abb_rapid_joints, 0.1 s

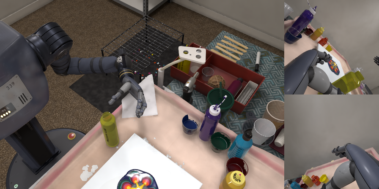R joints 38 18 11 117 57 -81 58, 571 -190 333, 28 91 -30, 96 -25 13, 96, tips 15 -12 123, 21 106 124, 4 106 125, -13 107 122, -28 104 102. L joints -31 11 42 130 108 -64 21, 339 272 134, 27 -96 -4, -96 -27 -1, 94, tips 15 8 124, 21 -101 125, 4 -102 125, -13 -102 122, -28 -101 104. Torso joints 569. Camera 743 -91 915, -40 45 -80, 77 64 -2
T_ROB_R: MoveAbsJ [37.6,18.0,11.3,116.6,57.3,-81.1,58.0], vmax, fine, tool0;
T_ROB_R: g_MoveTo 96.0;
T_ROB_R: Set_thumb [14.9,-12.0,123.1];
T_ROB_R: Set_index [21.1,105.6,124.2];
T_ROB_R: Set_middle [3.9,106.3,125.3];
T_ROB_R: Set_ring [-12.6,106.7,121.6];
T_ROB_R: Set_little [-28.1,104.3,102.2];
T_ROB_L: MoveAbsJ [-31.0,11.1,41.9,129.6,108.1,-63.6,20.6], vmax, fine, tool0;
T_ROB_L: g_MoveTo 94.4;
T_ROB_L: Set_thumb [15.0,7.9,124.3];
T_ROB_L: Set_index [21.1,-101.4,125.5];
T_ROB_L: Set_middle [4.0,-101.6,125.3];
T_ROB_L: Set_ring [-12.5,-101.9,121.6];
T_ROB_L: Set_little [-28.2,-101.3,104.0];
Set_torso [569.5];

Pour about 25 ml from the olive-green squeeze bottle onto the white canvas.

T_ROB_R: MoveAbsJ [37.5,17.9,11.3,116.6,57.3,-81.0,57.9], vmax, fine, tool0;
T_ROB_L: MoveAbsJ [-34.6,11.1,39.1,129.3,109.6,-61.2,16.4], vmax, fine, tool0;
T_ROB_L: g_MoveTo 94.2;
T_ROB_L: Set_thumb [15.1,8.0,124.3];
T_ROB_L: Set_little [-28.2,-101.4,104.2];
